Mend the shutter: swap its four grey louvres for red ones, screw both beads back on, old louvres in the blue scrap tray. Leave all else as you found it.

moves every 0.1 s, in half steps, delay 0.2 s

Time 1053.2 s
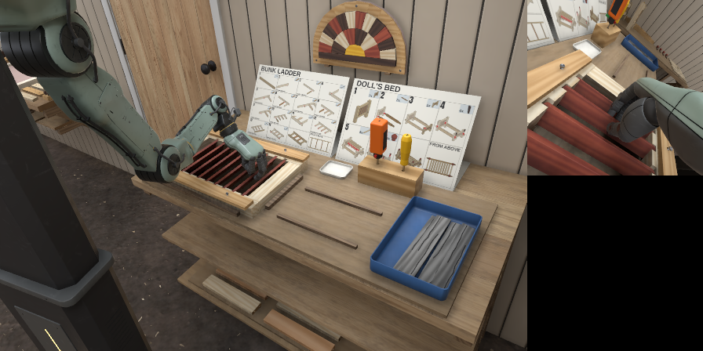C534 R471693536498600502580503440010t519542649i531571651m508571652r487551568e416634469

Rt501498500m500506500
Rt501500500m500507501
hold
R503498497t500501500m500508502
R507488494t500496500i500503499m500512501r500498505
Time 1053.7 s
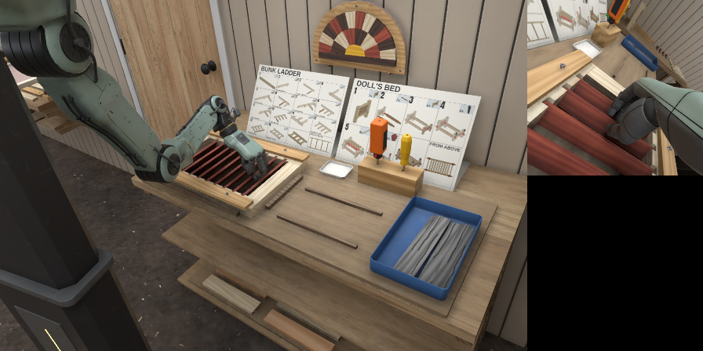C534 R471694537499600502580502440015t519540648i531575651m508572650r487551568e416634469

R511476490t500492500i500506499m500516501r500497508
R514458487t500489500i500508500m500514500r500498509
R516438483500498500500t500493500r500499506
R511430474500490500500t500498500i500501500m500497499r500500504
R500432465503478499500t500497500i500503500m500496499
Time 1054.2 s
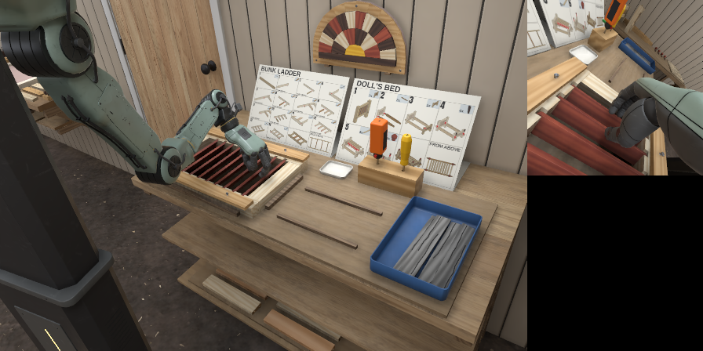C534 R474686534499600502580502440035t519531648i531582650m508589651r487548576e417634468

R492434457503468499500t500494501i500506500m500500499
R486434451502462501500t500490500i500509500m500506500r500500501
R485438448503458499500t500490500i500509500m500508500
R485450450503452499500
R484462452503448499500m500503500
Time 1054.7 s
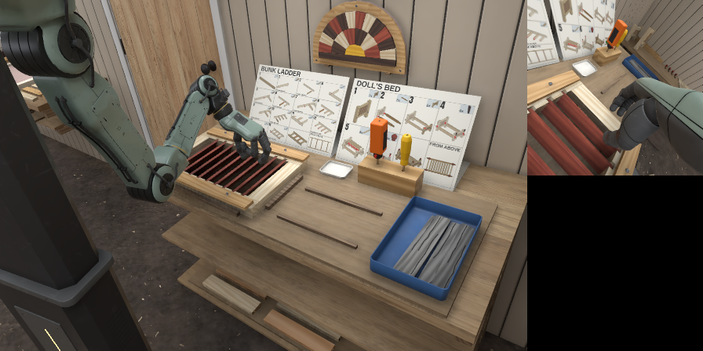C534 R473667523498600504593503464049t519522649i531590650m508590650r487548579e413639456

R485476454503448499500
R486486457502448501500
R488492458502448501500
R489496460504448500500
R488498462504448500500
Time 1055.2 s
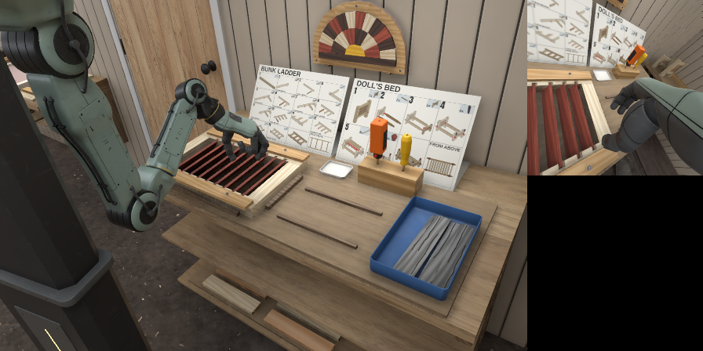C534 R469659510496600505599503513058t519518649i531594650m508594650r487548580e406644436

R488500462504448500500
R488500462504448500500
R488500462504448500500
R489506465503452499500
R490512467503458499500
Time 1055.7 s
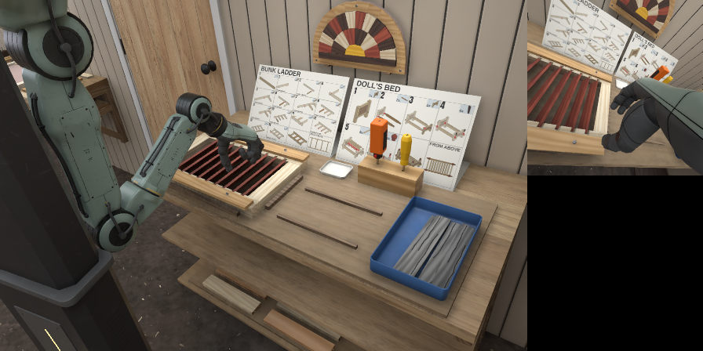C534 R465659499493600507580502560058t519518649i531594650m508594650r487548580e396644421

R494512478503472499500
R498506490
R499502497499498502500
R500500500
hold
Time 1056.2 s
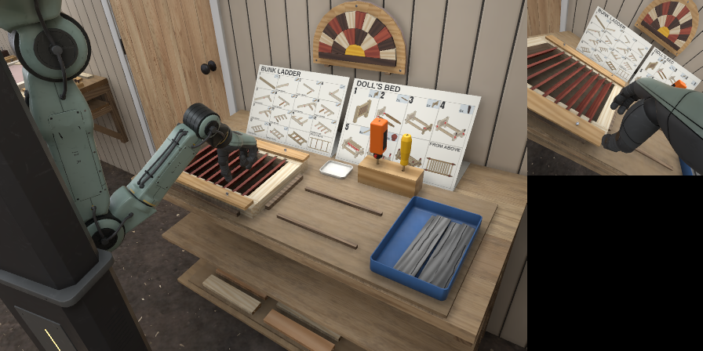C534 R463661493492599507562499579058t519518649i531594650m508594650r487548580e390643419

R500504500
R500518500e498518499
R500534500e500536500
R500546500e498542499
R500548500e495540496
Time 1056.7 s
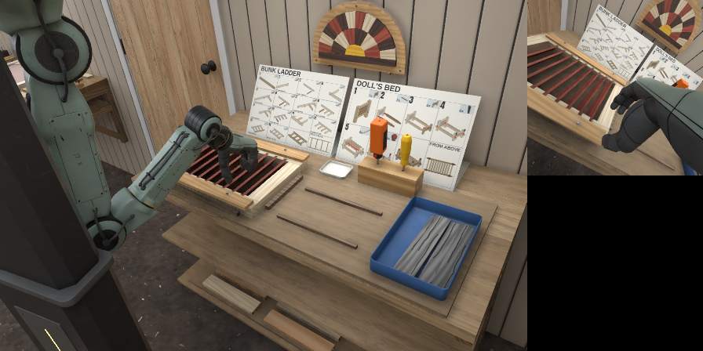C534 R463664493492599506562500579058t519518649i531594650m508594650r487548580e390644419

R500546500e495540496
R500538500e498540499
R500536500e500538500
R500536500e500538500
R500538500e500538500
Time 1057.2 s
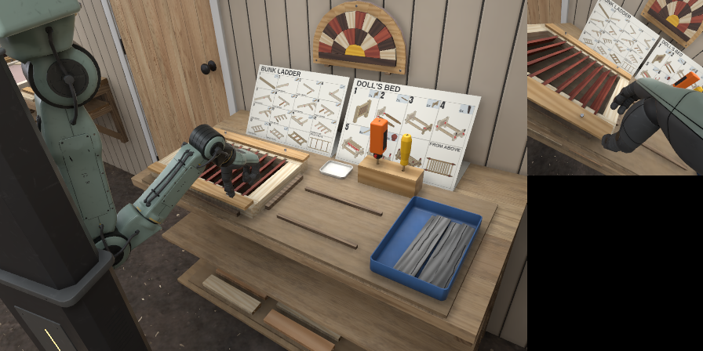C534 R463676493492599507562500579058t519518649i531594650m508594650r487548580e390656419

R500530500e504540502
R500514500e505530504
hold
hold
hold
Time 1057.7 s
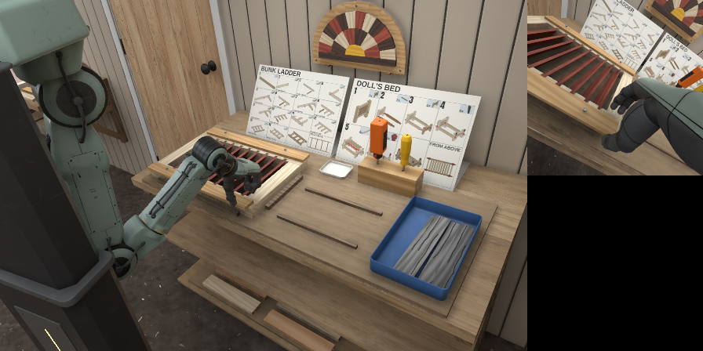C534 R464683493492599507562500579058t519518649i531594650m508594650r487548580e391666419

hold
R499514502
R499526502t500503500i500498500m500499500
R499528502i500499500m501500500
R499524502t501507500i500497500m500498500r500500499
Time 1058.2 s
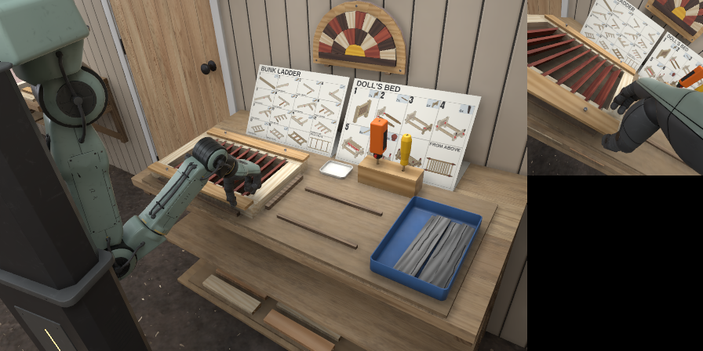C534 R463685494491599506562500579058t519518649i531594650m508594650r487548580e390666419

R500514500t500501500i500498500m500499500r499500500
Rt500501500r500500501
Rt500499500i500499500m500497500r500500501
Rt500501500i500498500m500499500
Rt500504500i500494500m500496500
Rm500496501
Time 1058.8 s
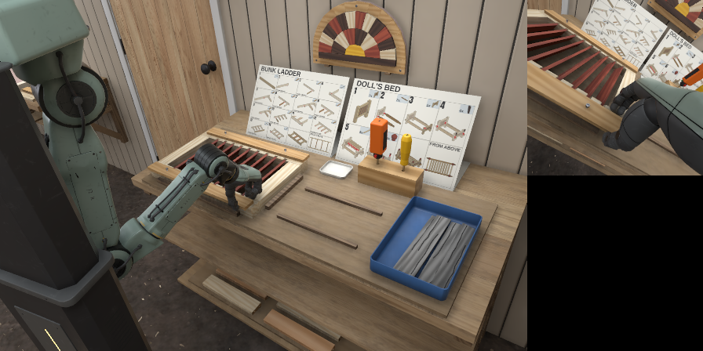C534 R463689494492599507562500579051t519522649i531591650m508592649r486548580e388665418

Rt500504500i500494500
Rt500504500i500498500m500495500
Rt500499500m500494500
Rm500494500
Rt500502500i500498500m500499500
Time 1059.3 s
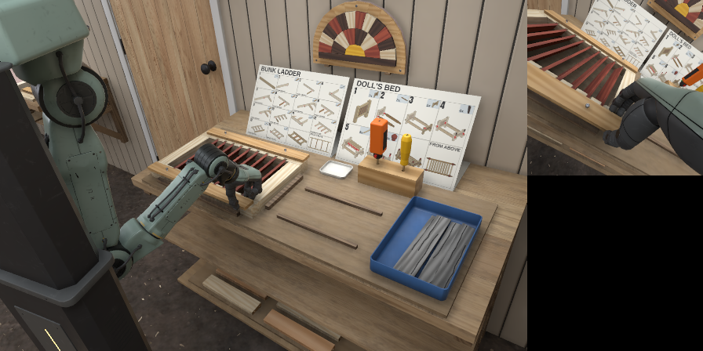C534 R463689494492599507562500579042t520525649i531586650m508587650r486548580e388665418

Rt500510499i499495499m500497499r500500498
Rt501516497i499492498m499494498r500500496
R498500499t501519496i499490498m499491497
R498492499497500497500r500500496
R499484502496500494500t501518496i499488498m500491497r500500497
R505486509497498497500r500500497
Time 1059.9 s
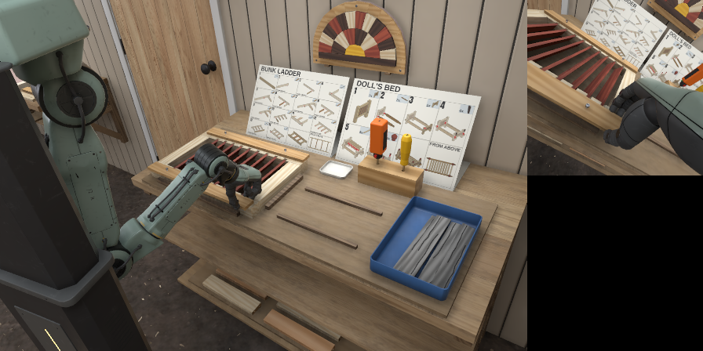C534 R463689494492599507562500579039t519527649i531585650m508585650r486548577e388665418

R511492516497496497500r500501497
R512496518498494499500
R513498516500494500500r500501497
R509498510
R503498503r500501497
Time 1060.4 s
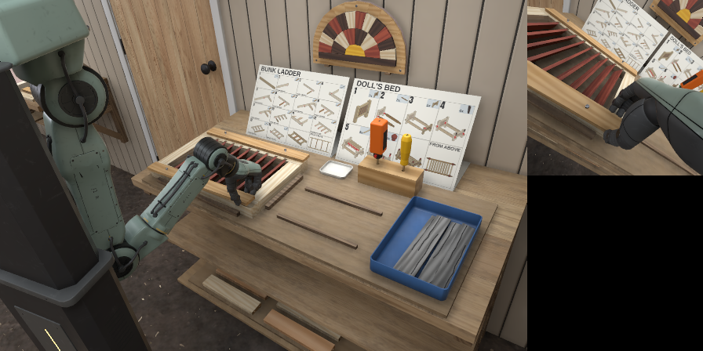C534 R465686496495600504560500580039t519527649i531584650m508585650r486549572e392666420

hold
hold
R500502500t502519496r500501499
R501504503
R502506501501500503500
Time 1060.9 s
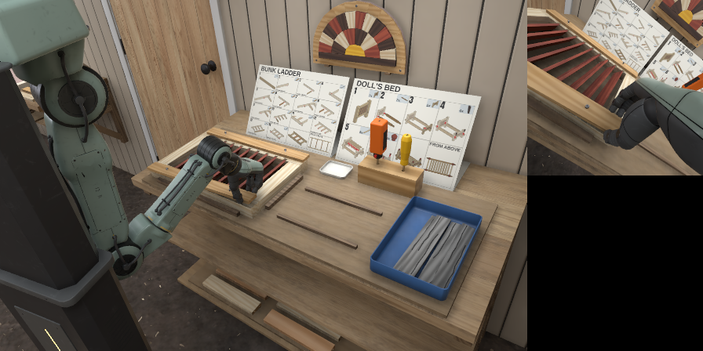C534 R466686498495600504559500581039t519527649i531584650m508585650r486550568e394666421

R500510500503500503500
R501512498503500503500
R498512499503498503500
R499514502
R499512502499500502500
